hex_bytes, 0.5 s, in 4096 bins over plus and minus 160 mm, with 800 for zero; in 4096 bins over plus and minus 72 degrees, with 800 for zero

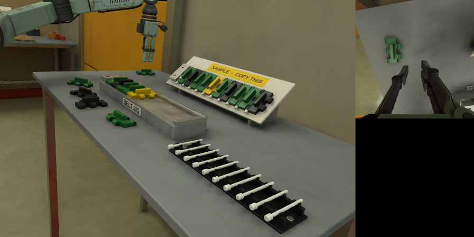R -118 176 1243, 0 100 0, 46 0 -89, 30. Base. Camera 269, 4 34 94, 99 -11 0

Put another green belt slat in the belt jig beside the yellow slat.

9544AB9B47FB80182FBEF800800800
